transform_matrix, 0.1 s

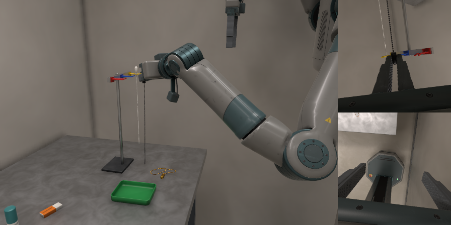R 435 -78 480, 0 0 -100, 0 -100 0, 128. L 680 257 378, 73 -63 -27, 66 75 0, 11. Camera 324 1029 491, 32 -91 -27, -94 -33 0
right matrix: 1.000 -0.001 -0.001 0.435 -0.001 -1.000 -0.001 -0.078 -0.001 0.001 -1.000 0.480; gripper: 0.128
left matrix: -0.203 0.657 0.726 0.680 0.172 0.754 -0.634 0.257 -0.964 -0.004 -0.266 0.378; gripper: 0.011

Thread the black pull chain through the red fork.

right matrix: 1.000 -0.001 0.000 0.435 -0.001 -1.000 -0.001 -0.078 0.000 0.001 -1.000 0.480
left matrix: -0.114 0.546 0.830 0.698 0.071 0.838 -0.541 0.273 -0.991 -0.003 -0.134 0.391; gripper: 0.007
